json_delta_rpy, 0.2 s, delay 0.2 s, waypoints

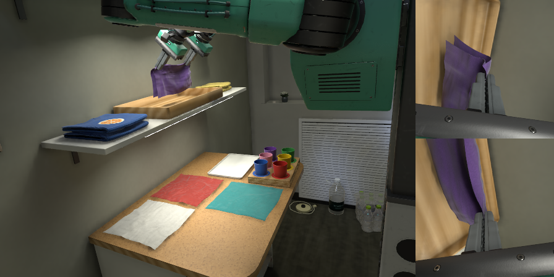R 705 -228 568, 70 3 -72, 71 3 70, 2. L 700 -36 569, 70 4 -71, 71 3 70, 2. Base. Camera -31 801 601, 52 -80 -30, -85 -52 -10

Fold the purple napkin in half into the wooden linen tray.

{"right": {"position": {"x": 47.8, "y": -0.8, "z": -15.7}, "rotation": {"roll": 0.0, "pitch": 1.9, "yaw": 0.0}, "grip": 0.00}, "left": {"position": {"x": 47.5, "y": 0.0, "z": -15.5}, "rotation": {"roll": -0.3, "pitch": 2.0, "yaw": 0.2}, "grip": 0.00}, "base": {"forward": -0.3, "left": 0.5, "turn_left": 0.0}}
